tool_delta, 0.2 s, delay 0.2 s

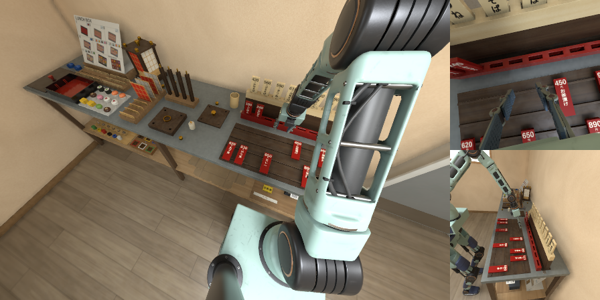R 302 608 514, 11 95 29, 95 -1 -32, 55. Base. Camera 718, 0 85 53, 100 0 0

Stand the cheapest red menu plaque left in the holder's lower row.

R479565509500466504500 B500500500
